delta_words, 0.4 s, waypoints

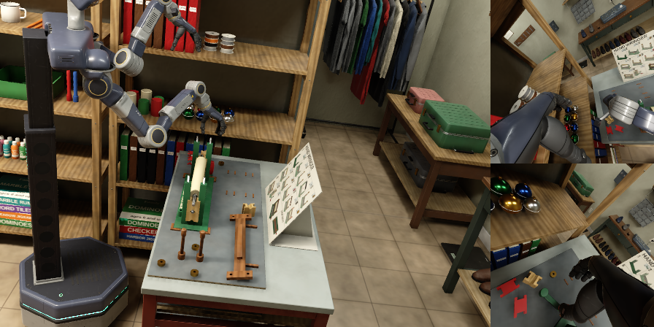R -32 913 2028, -6 100 -3, 91 7 41, 56, tips 15 13 124, 21 81 125, 4 86 125, -12 87 122, -28 81 110. L -180 558 2068, 0 100 0, -92 0 -39, 96, tips 15 12 123, 21 -106 124, 4 -106 125, -13 -107 122, -28 -104 102. Base. Camera 1114, 7 46 89, 99 -14 0

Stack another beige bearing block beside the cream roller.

R left 15 down 94 away 73 tipaway 2 ccw 2 tipright 3 close 14t500506500i500494500m500489500r500490500l500497500 L right 0 tipaway 0 B500500500
